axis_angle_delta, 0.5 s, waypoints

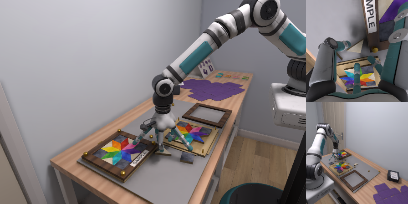R 550 378 66, 0 0 -100, 27 -96 0, 63, tips 0 -39 147, 112 -37 129, 23 32 147, -23 32 147, -112 -36 130. Base. Camera 296 937 520, 43 -81 -40, -89 -46 -3

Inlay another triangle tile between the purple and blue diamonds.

position: 0.0 -0.1 -3.8; gripper: 3.0; thumb: 0.0 1.8 0.0; index: 0.0 0.0 0.0; middle: -1.1 -1.4 0.0; ring: 1.0 -1.5 0.0; little: -0.2 -0.1 -0.2
